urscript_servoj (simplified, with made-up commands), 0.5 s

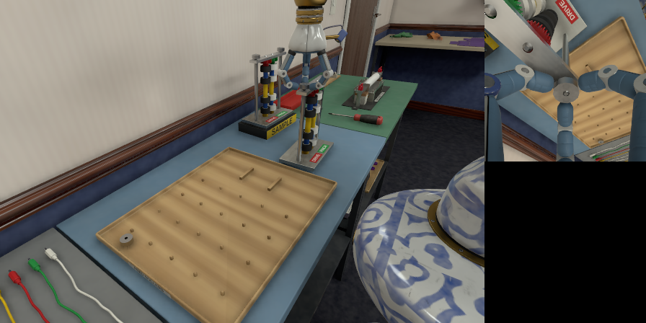R joints 17 20 -13 98 5 62 -144, 458 -210 1008, -1 0 -100, -37 93 0, 30, tips 0 -22 132, 20 12 132, -21 12 133. Torso joints 515. Base. Camera 184 442 1220, 50 -69 -52, -82 -57 -4
servoj([0.2946, 0.3542, -0.2355, 1.7137, 0.0844, 1.0876, -2.5057])
rq_move(202)
set_thumb([0.000, -0.022, 0.132])
set_index([0.020, 0.012, 0.132])
set_middle([-0.021, 0.012, 0.133])
set_torso([0.515])
set_base([0.000, 0.000, 0.0000])

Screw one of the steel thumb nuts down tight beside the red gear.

servoj([0.2946, 0.3543, -0.2359, 1.7136, 0.0846, 1.0877, -2.5048])
rq_move(242)
set_thumb([0.000, -0.017, 0.131])
set_index([0.013, 0.008, 0.130])
set_middle([-0.013, 0.008, 0.130])
